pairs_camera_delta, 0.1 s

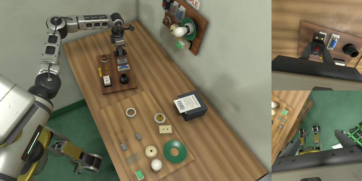R -146 354 489, 1 57 82, -22 80 -55, 110. L -94 -235 1181, 1 57 82, 26 79 -56, 33. Base. Camera 933, -1 -57 -82

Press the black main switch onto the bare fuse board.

R: position x=+0 y=+0 z=+0 | L: position x=-5 y=-16 z=+31 rotation rx=+0.2 ry=+0.7 rz=+1.1 grip=-10 | base forward=+0 left=+0 turn_left=+0.0
